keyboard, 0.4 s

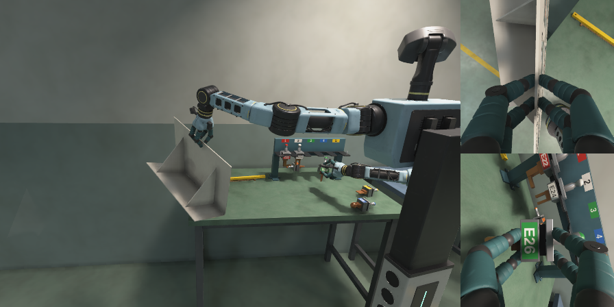R 587 532 1371, -37 29 88, 24 -89 39, 35, tips 18 -26 130, 19 25 131, -19 25 131, -19 -26 131. L -124 289 1027, -19 93 32, 73 -8 68, 0, tips 19 7 129, 19 -5 130, -19 -6 130, -19 7 130. Base. Camera 697, 1 31 95, 100 -3 0

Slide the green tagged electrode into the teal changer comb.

R> a8 r16 w46 i15 q8 l9 x15
